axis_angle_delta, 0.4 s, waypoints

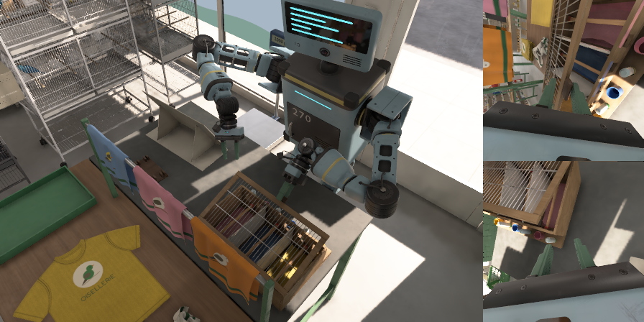R 400 -168 234, 31 39 -86, 47 -86 -22, 42. L 424 119 235, 77 5 -64, -64 0 -77, 29. Base. Camera 1098 559 1242, -50 -48 -72, -69 72 0

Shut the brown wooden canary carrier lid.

right position: 0.0 0.0 0.0
left position: -1.5 0.0 -4.3; rotation: 0.06 -1.00 0.00 3.7; gripper: 2.9
base: 0.0 0.0 0.0
